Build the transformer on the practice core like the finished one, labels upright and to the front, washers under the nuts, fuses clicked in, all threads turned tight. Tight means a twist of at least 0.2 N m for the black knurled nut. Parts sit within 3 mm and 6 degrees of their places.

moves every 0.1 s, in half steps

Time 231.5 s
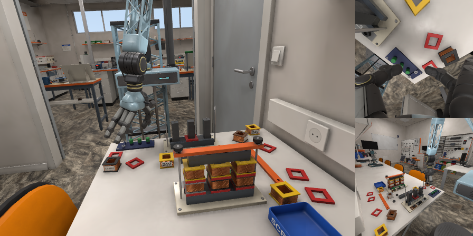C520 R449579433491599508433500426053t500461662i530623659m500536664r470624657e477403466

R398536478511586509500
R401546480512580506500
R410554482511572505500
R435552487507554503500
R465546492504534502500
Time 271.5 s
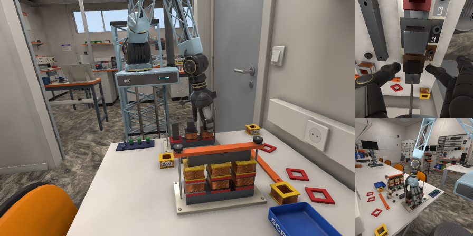C520 R528582447516599501488501599063t500455671i530612667m500541672r470614666e479406464

R499470498i500512491r500505496e484480519
Rr500506495
R502496499i500506495
Rr500505496
R500500500r500505496
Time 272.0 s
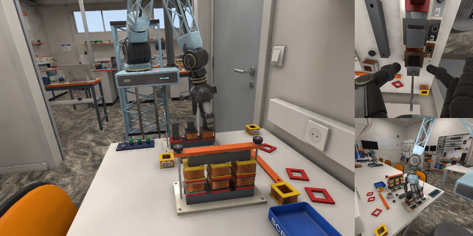C520 R529578446516599501488501599064t500455670i530624658m500542672r470616664e477403467

Rt500498501i500499500m500502501r500508493
Rt500488506i500492506m500512505r500498501
Rt500470509i500481514m500526508r500488509
Rt500459506i500472518m500536506r500476515
Rt500464501i500474515m500532502r500481511
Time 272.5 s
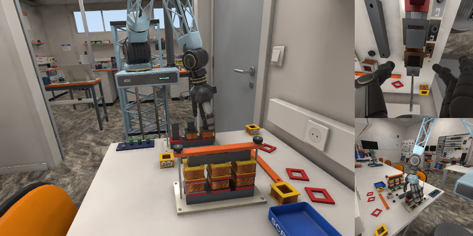C520 R528578447516599501488501599113t500430679i530608669m500566680r470606671e477403466

Rt500477497m500520499r500489505
Rt500489497m500513498r500499500
Rt500495498r500504497
Rt500498499
R500494500t500502500i500496501m500497500r500498498
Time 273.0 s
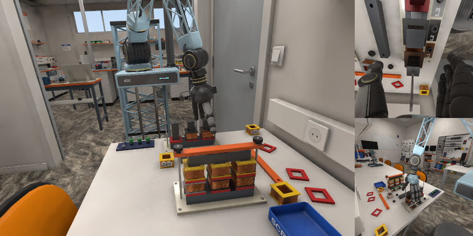C520 R528578447516599501488501599152t500408676i530591678m500590678r470589681e477403466

R500482500t500506500i500493501m500492500r500495498
R507468503t500509499i500490500m500490499r500491497
R524460503t500510499i500489499m500490499r500493497
R553466502t500510499i500490499m500490499r500493498
R586486501t500508500i500490500m500490500r500492500
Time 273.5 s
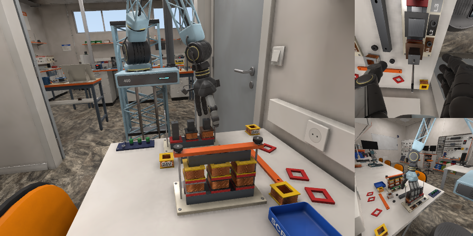C520 R534571447516599501488501599133t500420676i530577678m500576678r470578678e476399471

R608504494499502503500t500507500i500490500m500489500r500491500
R614514482500504507500t500507500i500489500m500489500r500490500
R607518465499506513500t500507500i500489500m500488500r500489500
R595524444498510518500t500507500i500489500m500489500r500488500
R576530423499512523500t500508500i500488500m500488500r500488500
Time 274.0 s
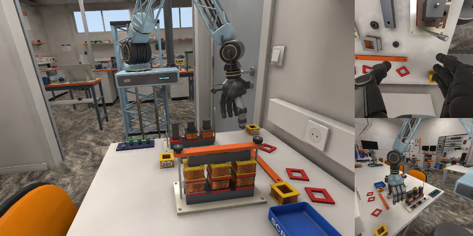C520 R561574440507600500493500600107t500430676i530561678m500560678r470563678e498410471

R548532404499512523500t500508500i500488500m500488500r500488500
R516532389499512520500t500509500i500488500m500488500r500488500
R488530387499510516500t500510499i500489500m500495500r500488500e528564459
R472528393500506510500t500510499i500495500m500495500r500495500e509552457
R460524404498502504500t500511500i500496500m500497500r500495500
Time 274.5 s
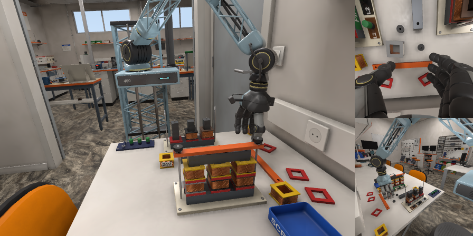C520 R565582412490599501502499600082t500442676i530545678m500547678r470547678e509429461

R457522420t500510500r500497500
R464518445t500505500i500499500m500500501r500499500
R480514468t500503500i500497500m500497500r500497500
R491508487i500499500m500499500r500499500
Rt500504500
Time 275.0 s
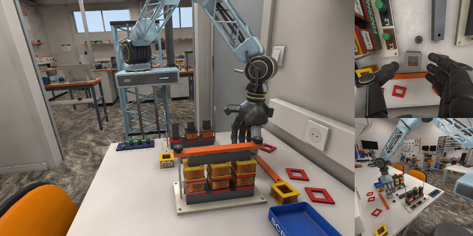C520 R557587399490599501502500600071t500449676i530543678m500543678r470544678e506434453

Ri500499500m500498500r500498500
Rt500509499i500496499m500495499r500495499
R498508501t500502500i500501500m500501500r500499500
R497526499t500501500i500501500m500502500r500501500
R496544501
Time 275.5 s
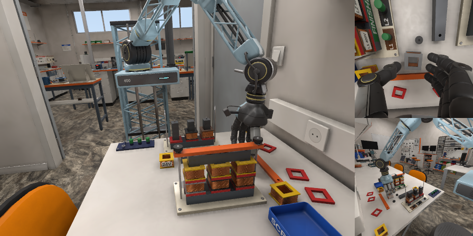C520 R557589399489599500502500600064t500455676i530542678m500542678r470542678e506435453

R497548499m500501500
R500542500
R500530500
R500520500
R500508500
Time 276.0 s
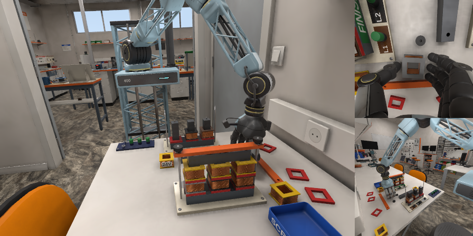C520 R557599399489599500502500600066t500455676i530543678m500543678r470543678e509442450

R500502500
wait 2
Rt500501500i500499500m500499500r500499500
Rt500504500i500496500m500496500r500496500
Rt500508500i500492500m500492500r500492500
Rt500511500i500489500m500489500r500489500
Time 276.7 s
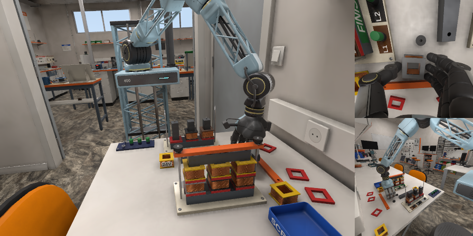C520 R557599399490599500502500600057t500459676i530538678m500539678r470538678e509442450

Rt500501500i500499500m500499500r500499500
Rt500504499i500499499m500499499r500499499
Rt500510498i500497499m500497499r500497499
Rt500514497i500494499m500494499r500494499
R500498500
R500486500t500514497i500491499m500491499r500491499
R497470502
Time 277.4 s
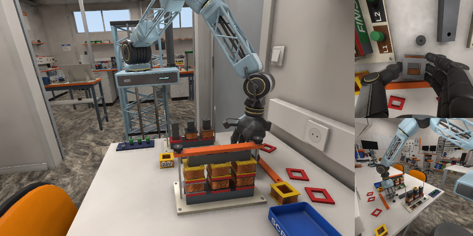C520 R557599399489599500502500600051t500462676i530536678m500537678r470536678e509442450

R480446514500498500500t500514497
R457426530500496500500
R431416545500496500500e454406542
R417414555500496500500
R407420562501494502500
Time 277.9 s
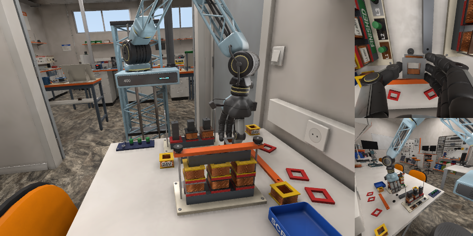C520 R544581408490600499499501600051t500462676i530536678m500536678r470536678e498422459

R402426565501492502500
R398434568501494502500
R398440570501494502500
R395450573503494501500
R391460575503494501500e436438559
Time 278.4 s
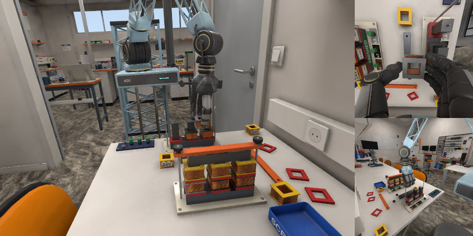C520 R518564426490600498492501600051t500462676i530536678m500536678r470536678e479399474

R392474572501494502500
R400488569501494502500
R420502553
R445510536
R474510518
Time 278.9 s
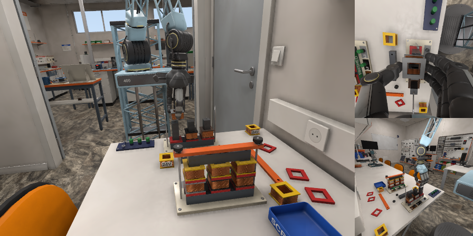C520 R495562441491600498489501599051t500462676i530536678m500536678r470536678e468390484

R491504508501498502500
R498500501
R500500500501500502500
hold
hold
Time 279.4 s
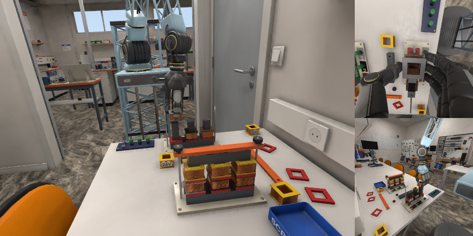C520 R493563442490599499488500599051t500462676i530536678m500536678r470536678e469390483

R497498499
R493502497501500502500
R493504497
R496506498503502501500
R499508498
